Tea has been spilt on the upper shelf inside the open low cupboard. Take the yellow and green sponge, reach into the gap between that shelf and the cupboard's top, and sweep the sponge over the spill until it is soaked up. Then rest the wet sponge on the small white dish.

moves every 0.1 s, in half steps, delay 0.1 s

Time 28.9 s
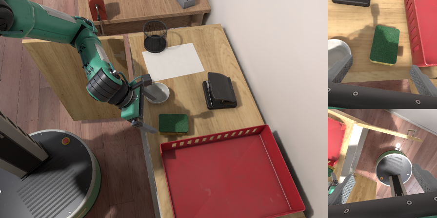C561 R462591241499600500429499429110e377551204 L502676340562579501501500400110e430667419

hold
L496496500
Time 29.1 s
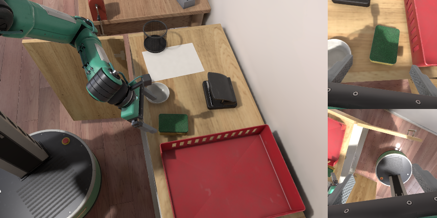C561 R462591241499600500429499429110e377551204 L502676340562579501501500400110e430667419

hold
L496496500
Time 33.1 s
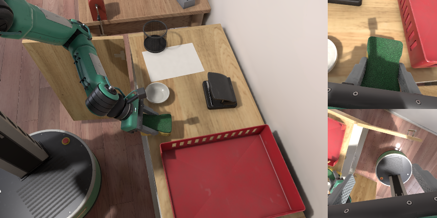C561 R462591241499600500429499429110e378551204 L503685335571571499498500400057e424669417

L432494460499512498500
L415498451499516498500e476510491
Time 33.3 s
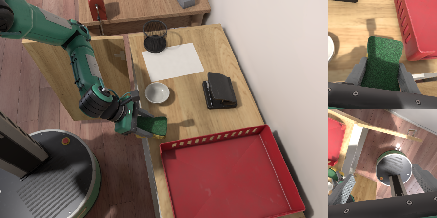C561 R462591241499600500429499429110e377551204 L497685332571570496495500400057e423670417

L404508449501518497500e470510493
L407528457501518497500e461506501
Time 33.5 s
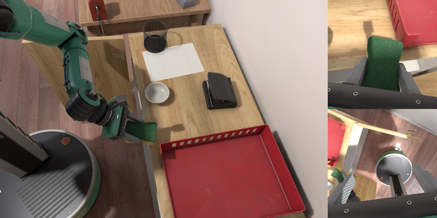C561 R462591240499600500429499429110e377551204 L486685325571570491487500401057e418672416

L419548468499518498500e455500511
L442572489500514500500e459486525
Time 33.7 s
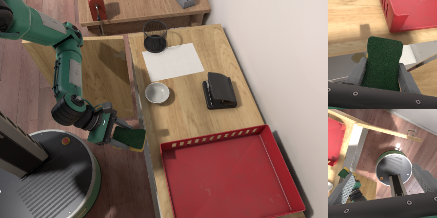C561 R462591240499600500429499429110e378551204 L479689322571569487483500402057e416672416

L466588509500510500500e469476533
L488598526e478472537
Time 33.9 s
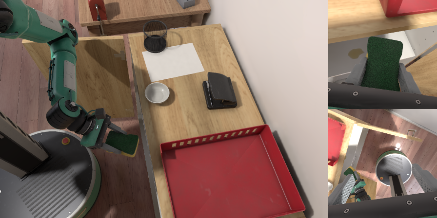C561 R461591241499600500429499429110e378551204 L474697321571569485478500402057e411671419

L502604534500504500500
L509602537500504500500
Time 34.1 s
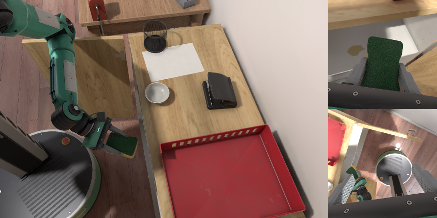C561 R462591241499600500429499429110e378551204 L474708324571569483477500403057e408668422

L507604534501506502500
L504604528500506500500e497496507
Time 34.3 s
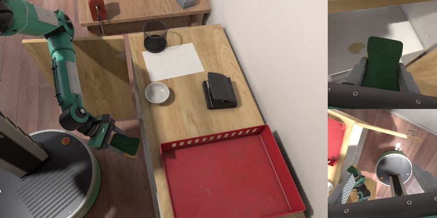C561 R462591241499600500429499429110e378551204 L475719328570569482475500403057e407666425

L500606523500508500500
L497596518500508500500
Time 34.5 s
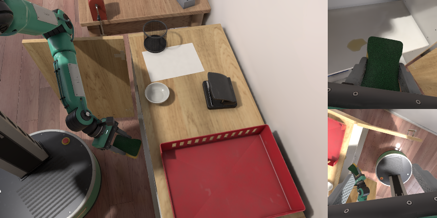C561 R462591241499600500429499429110e378551204 L476730331570569481473500404057e406665426

L496582512500508500500
L494560506500506500500
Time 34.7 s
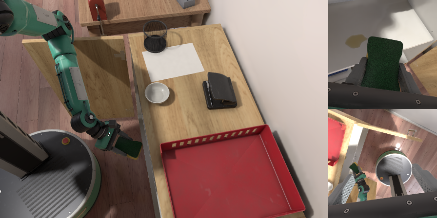C561 R462591241499600500429499429110e378551204 L476740332569569479470500405057e405666425

L495538503500504500500
L496516500
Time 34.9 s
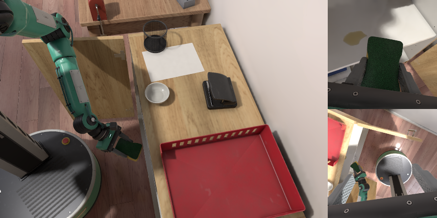C561 R462591241499600500429499429110e378551204 L476746333569569477468500405057e404667423

hold
hold
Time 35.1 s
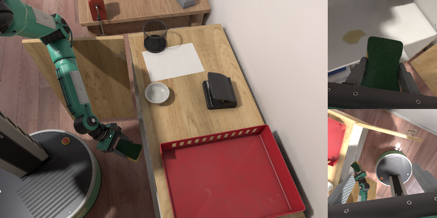C561 R462591241499600500429499429110e378551204 L475747333569569477468500405057e403668422

L498498501
hold
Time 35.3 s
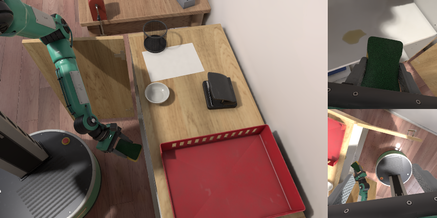C561 R462591241499600500429499429110e378551204 L475747333569569477468500405057e403668422

hold
L500498500
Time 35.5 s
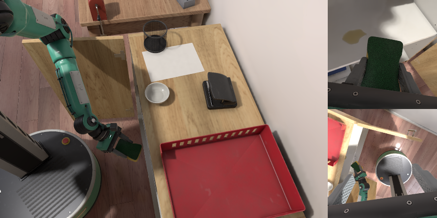C561 R462591241499600500429499429110e378551204 L475748333569569477468500405057e403668422

hold
hold
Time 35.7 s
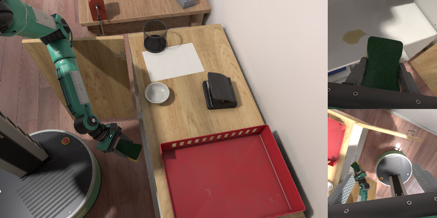C561 R462591241499600500429499429110e378551204 L476748333569569477468500405057e403668422

L498498501
hold
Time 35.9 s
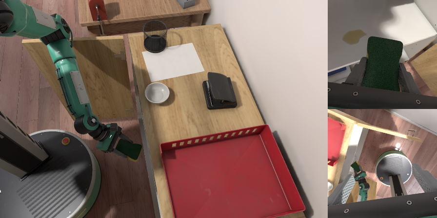C561 R462591241499600500429499429110e378551204 L476748333569569477468500405057e403668422

hold
hold
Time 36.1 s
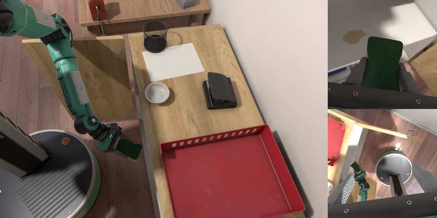C561 R462591241499600500429499429110e378551204 L476748333569569477468500405057e403668423

L508504497e516502495
L521514496500498500500
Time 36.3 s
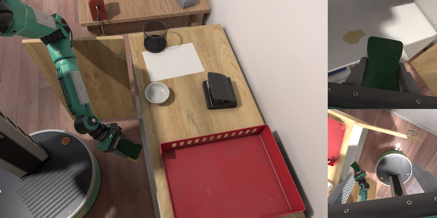C561 R462591241499600500429499429110e378551204 L476748333569569477468500405057e403668423

L542528492500494500500
L558544487498490501500
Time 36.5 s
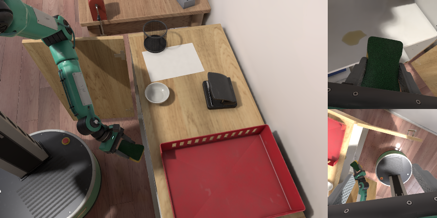C561 R462591241499600499429499429110e378551204 L479750333569569478469500405057e405669421

L575554484499488503500
L582560484501488502500
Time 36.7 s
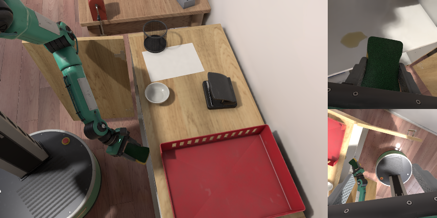C561 R462591241499600499429499429110e378551204 L486755331569569480473499404057e408672417

L587562484501488502500e551538426
L585564482501486502500e554536420
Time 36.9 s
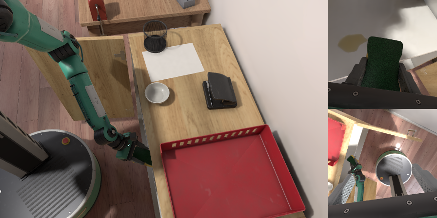C561 R462591240499600499429499429110e378551204 L496762330570570484477500403057e412676410

L585562482501486502500
L584562483501488502500
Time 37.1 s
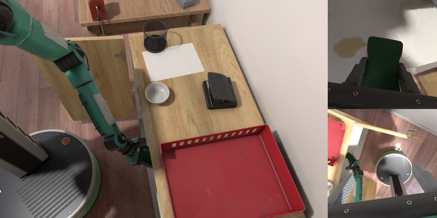C561 R462591241499600499429499429110e378551204 L505769328570570487482500402057e417680402

L576560486501488502500
L565556490500490500500
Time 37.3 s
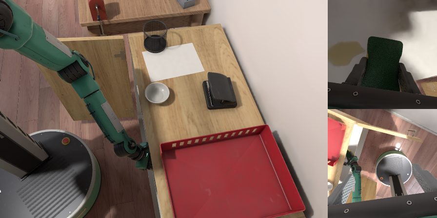C561 R462591240499600499429499429110e378551204 L514775326570570491487500401057e422683392

L546550498498494501500
L529542508
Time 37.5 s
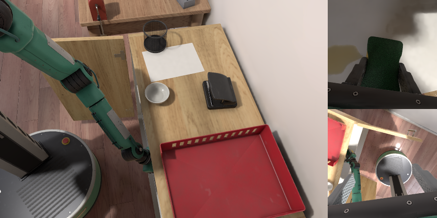C561 R462591240499600500429499429110e377551204 L521781325571570493490500400057e427685383

L515536517501498502500
L508528524
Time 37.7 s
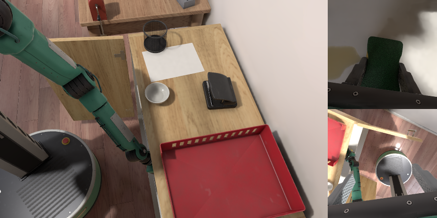C561 R462591240499600500429499429110e377551204 L524786327571571493491499400057e430686377

L505516539500500500500
L504506559
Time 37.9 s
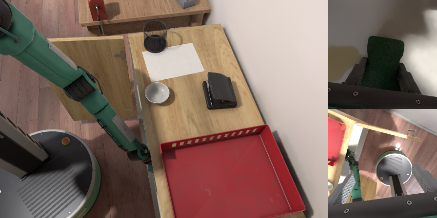C561 R461591241499600500429499429110e377551204 L525788329570571493491500400057e431686374

L504502571
L505502572e507490538
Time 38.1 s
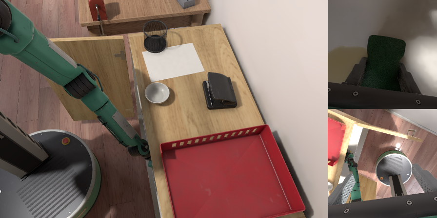C561 R461591240499600500429499429110e377551204 L525788335571571493491499400057e431685377

L505502572e507490538
L505500572e505490535
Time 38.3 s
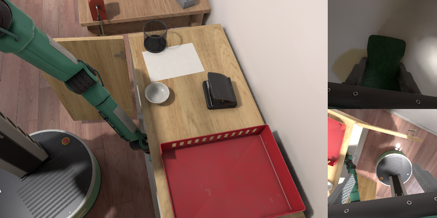C561 R462591241499600500429499429110e378551204 L526788341571571493491499400057e431684381

L503502573e501490532
L503500573
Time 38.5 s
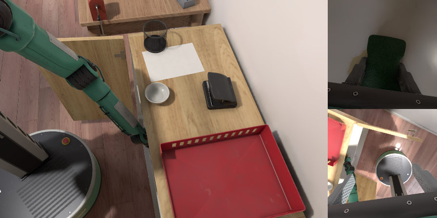C561 R462591241499600500429499429110e378551204 L527788348570571493491499400057e431683385

L503500573
L501500570
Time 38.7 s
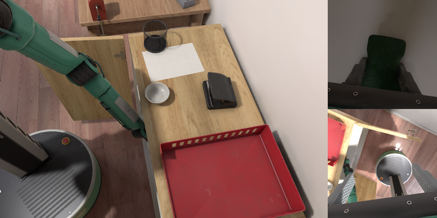C561 R462591241499600500429499429110e378551204 L527788355570571493491499400057e431682389

L492500559
L480500540
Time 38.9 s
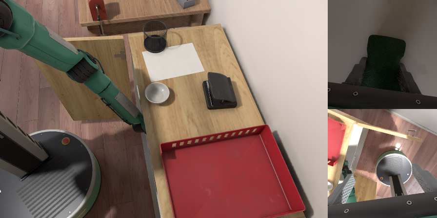C561 R462591241499600500429499429110e378551204 L528788362570571493491499400057e431681392

L475500506
L476500473
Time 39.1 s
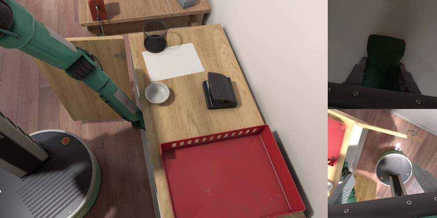C561 R462591241499600500429499429110e378551204 L526788365571571493491499400057e429681394

L482500445
L487500433
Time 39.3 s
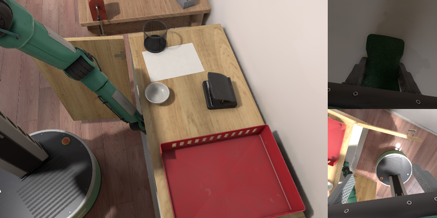C561 R462591241499600499429499429110e378551204 L524789361571571493491500400057e428681394

L491500428e508510467
R497498499 L491500428e508510464
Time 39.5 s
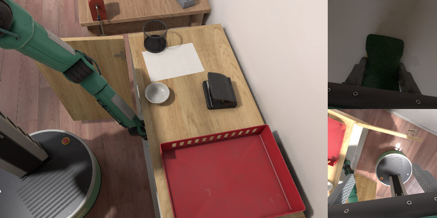C561 R462591241499600500429499429110e378551204 L523789355571571494491500400057e427682391

L491500428e506510461
L490498426
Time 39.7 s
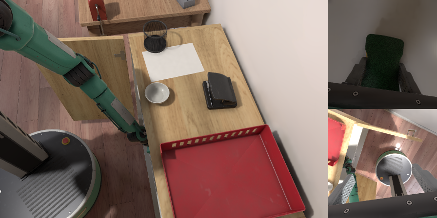C561 R462591240499600500429499429110e378551204 L523789348571571494491500400057e428683388

L491498428
L491498428
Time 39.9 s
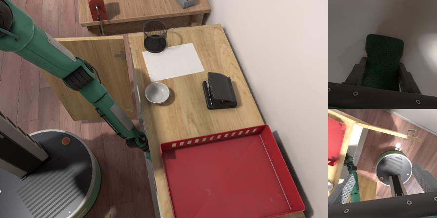C561 R462591241499600500429499429110e378551204 L522789341571571494491500400057e428684385

L489494436
L485484441
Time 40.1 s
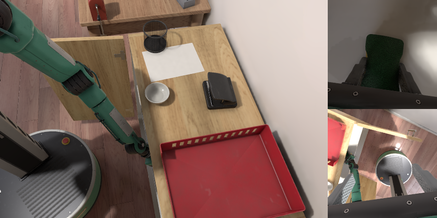C561 R462591240499600500429499429110e378551204 L521788334571571494491500400057e428685380

L477462455500498500500
L467440466
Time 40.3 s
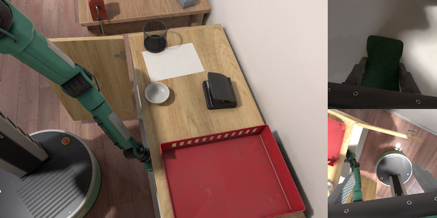C561 R462591240499600500429499429110e378551204 L520787328570571494491500400057e428686378

L449424482499494498500e463496551
L438416491499488498500e453494553
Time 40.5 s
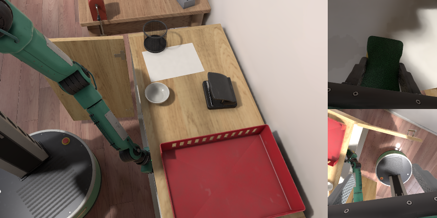C561 R462591240499600500429499429110e378551204 L516780326570571495492500400057e425686381

L430410497499486498500e442494548
L428410498501484497500e439496538
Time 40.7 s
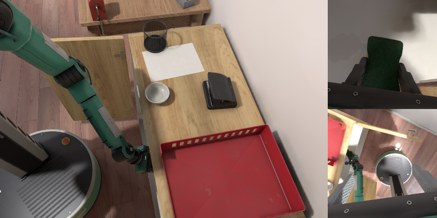C561 R462591241499600499429499429110e378551204 L509772325571571498497500400057e420685387

L426410499501484497500
L428410498502484499500
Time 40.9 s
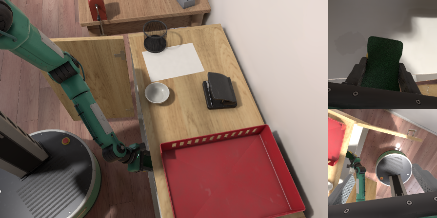C561 R462591241499600500429499429110e378551204 L501763324571570501502500400057e413684392

L435418498502486499500
L441428499499486498500
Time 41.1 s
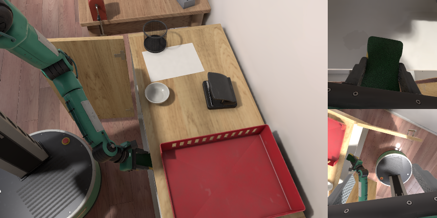C561 R462591241499600500429499429110e378551204 L494754324571571505507500400057e407684395

L455448500499490498500e466498507
L472466501502494499500
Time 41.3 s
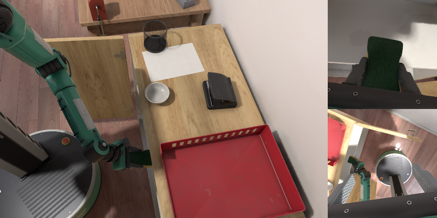C561 R462591241499600500429499429110e378551204 L488747324570571508512499401057e401684396

L488484500
hold
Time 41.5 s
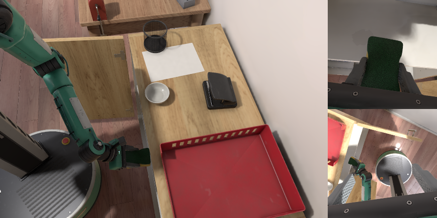C561 R462591241499600500429499429110e378551204 L486745324570570509513500401057e399683396

hold
hold
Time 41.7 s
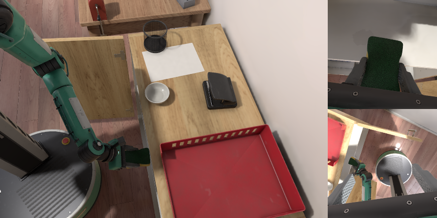C561 R462591241499600500429499429110e378551204 L486745324570570510513500401057e399684396

L495488503499498498500
L492474505499496498500
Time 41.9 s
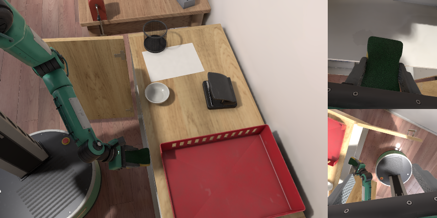C561 R462591241499600500429499429110e378551204 L486744324570570510513500401057e399684396

L484454508500494500500
L479436511500492500500
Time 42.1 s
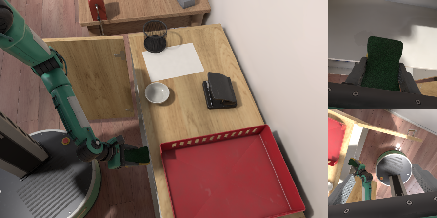C561 R462591241499600500429499429110e378551204 L485741325571570510515500401057e397683397

L472416512500490500500e479492511
L471404514500488500500e478494507
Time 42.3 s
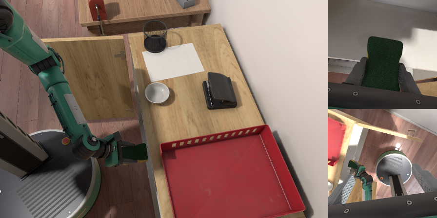C561 R462591241499600500429499429110e378551204 L482734326570570512518500402057e395683398

L473398510502488499500e480498498
L475396506501488497500e482502490
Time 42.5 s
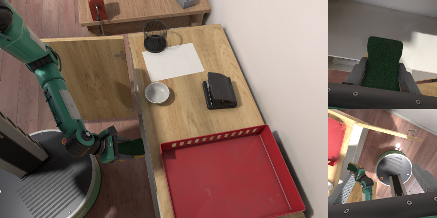C561 R462591241499600500429499429110e378551204 L479724327569571515522499402057e393682399

L478394499501490497500e491506482
L482396497500492500500e498512473
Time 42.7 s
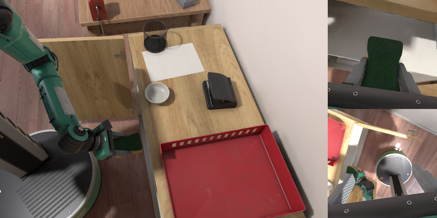C561 R462591241499600500429499429110e378551204 L477713327569570518526499403057e391682398

L493398500500492500500e509514469
L506402510500494500500e521514470
